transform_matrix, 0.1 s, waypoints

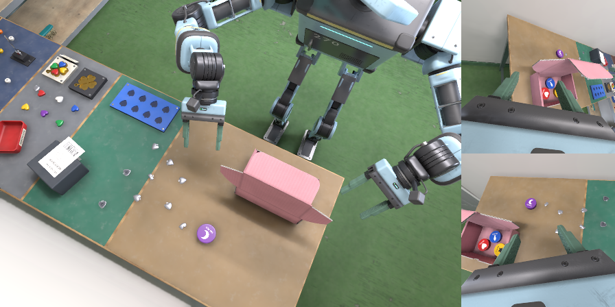R 681 -230 199, 62 25 -75, 37 -93 0, 76. L 649 198 208, 61 -47 -64, -31 -88 36, 75. Base. Camera 994 -30 1003, -37 -13 -92, -44 89 5
right matrix: 0.692 0.373 0.618 0.681 0.276 -0.928 0.250 -0.230 0.667 -0.002 -0.745 0.199; gripper: 0.076
left matrix: 0.734 -0.309 0.605 0.649 0.020 -0.881 -0.473 0.198 0.679 0.359 -0.640 0.208; gripper: 0.075
base: 0.000 0.000 0.000

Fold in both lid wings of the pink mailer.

right matrix: 0.692 0.373 0.618 0.681 0.276 -0.928 0.251 -0.229 0.667 -0.003 -0.745 0.199
left matrix: 0.716 -0.347 0.606 0.664 -0.109 -0.913 -0.394 0.216 0.689 0.216 -0.691 0.205
